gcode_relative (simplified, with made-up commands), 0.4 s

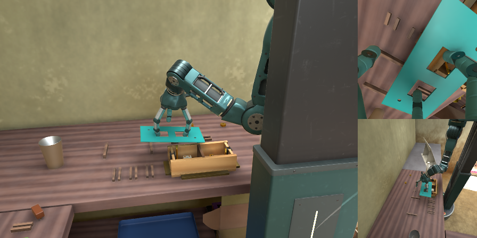R 283 282 112, 9 12 -99, -100 -1 -9, 105, tips 0 -73 153, 48 28 155, -48 27 156. Base. Camera -621 358 534, 91 -11 -39, -13 -99 -3

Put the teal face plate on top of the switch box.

G91 G1 X-46.7 Y-74.1 Z-9.0 A-3.5 B2.0 C0.0 S147.8
